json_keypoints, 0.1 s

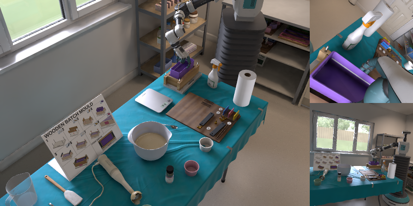R 386 -455 145, 0 -3 -100, 51 86 -3, 75, tips 15 3 125, 24 93 126, 7 94 125, -10 43 56, -22 42 51. Base. Camera 2247 -484 1434, -74 -7 -67, -9 100 0
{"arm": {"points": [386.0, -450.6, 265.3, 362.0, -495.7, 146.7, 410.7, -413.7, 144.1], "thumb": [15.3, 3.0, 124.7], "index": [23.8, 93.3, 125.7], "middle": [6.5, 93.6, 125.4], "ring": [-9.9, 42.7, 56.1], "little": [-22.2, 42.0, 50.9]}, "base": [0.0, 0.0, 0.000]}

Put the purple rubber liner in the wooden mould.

{"arm": {"points": [385.4, -450.8, 262.2, 365.1, -489.6, 143.3, 406.3, -420.3, 141.1], "thumb": [15.7, 13.0, 125.2], "index": [22.9, 87.5, 125.7], "middle": [6.4, 88.9, 125.2], "ring": [-10.0, 42.1, 56.5], "little": [-21.7, 41.5, 51.1]}, "base": [0.2, -0.1, 0.000]}
